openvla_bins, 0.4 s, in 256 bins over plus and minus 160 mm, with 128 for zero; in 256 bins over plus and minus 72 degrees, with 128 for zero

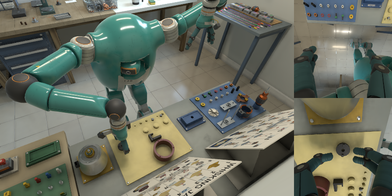R -110 200 750, -2 69 72, -47 -64 61, 44, tips 0 -31 130, 12 30 131, -12 30 131. L 268 -277 872, -1 69 73, -89 32 -32, 126, tips 0 75 145, 12 -74 147, -12 -74 147. Base. Camera 709, 1 -69 -72

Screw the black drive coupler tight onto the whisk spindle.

128 137 136 128 128 128 90 128 128 128 128 128 128 128 128 128 128 128 128 128 128 128 255 128 128 128 128 128 128 128 128 128 128 128 128
